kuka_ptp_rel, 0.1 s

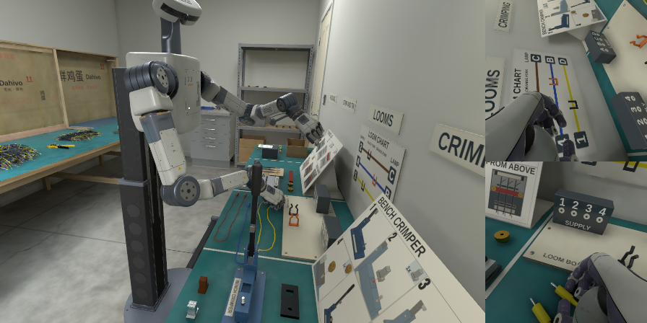R joints 16 9 -59 87 -8 -50 80, 465 101 796, 3 45 -89, 100 -6 0, 4, tips 18 32 106, 18 59 107, 6 43 74, -10 40 66, -22 39 59. L joints 50 41 -51 108 45 -61 -28, 619 137 1080, 58 21 -79, -33 94 0, 10, tips 17 -29 106, 18 -65 108, 6 -43 74, -10 -40 66, -21 -40 59. Torso joints 813. Base. Camera 476 -953 1333, -15 94 -31, 99 17 4

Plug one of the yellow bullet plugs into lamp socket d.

R: PTP_REL {A1 0.03, A2 0.00, A3 0.02, A4 0.03, A5 0.06, A6 -0.06, A7 -0.04}
R: GRIP(0.0)
R: SET_little({little_x 0.2, little_y 0.0, little_z -1.5})
L: PTP_REL {A1 0.01, A2 -0.01, A3 -0.01, A4 -0.06, A5 0.02, A6 0.03, A7 -0.04}
L: GRIP(10.2)
